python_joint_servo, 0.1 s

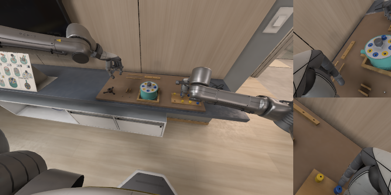R joints 62 53 -65 123 40 -86 83, 635 -146 40, 2 0 -100, 100 -2 2, 10, tips 15 30 135, 17 67 136, 7 47 80, -11 44 71. L joints 112 86 -110 127 83 -39 38, 596 260 169, 0 0 -100, -85 52 0, 19, tips 14 -26 134, 16 -75 135, 7 -47 80, -11 -43 72. Torso joints 540. Base. Head 9 45. Camera 134 13 480, 69 11 -71, 15 -99 0
right.servo_j([1.081, 0.932, -1.136, 2.155, 0.691, -1.494, 1.448])
right.gripper.move(0.010)
right.move_thumb(0.015, 0.030, 0.135)
right.move_index(0.017, 0.067, 0.136)
right.move_middle(0.007, 0.047, 0.080)
right.move_ring(-0.011, 0.044, 0.071)
left.servo_j([1.954, 1.495, -1.921, 2.223, 1.456, -0.677, 0.660])
left.gripper.move(0.019)
left.move_thumb(0.014, -0.026, 0.134)
left.move_index(0.016, -0.075, 0.135)
left.move_middle(0.007, -0.047, 0.080)
left.move_ring(-0.011, -0.043, 0.072)
torso.move(0.540)
base.move(0.000, 0.000, 0.000)
head.move(0.154, 0.789)

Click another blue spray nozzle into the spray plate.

right.servo_j([1.079, 0.932, -1.137, 2.150, 0.690, -1.491, 1.446])
right.gripper.move(0.000)
right.move_thumb(0.016, 0.037, 0.135)
right.move_index(0.018, 0.061, 0.136)
left.servo_j([1.954, 1.494, -1.921, 2.222, 1.457, -0.677, 0.659])
left.move_thumb(0.015, -0.026, 0.134)
left.move_ring(-0.011, -0.043, 0.071)
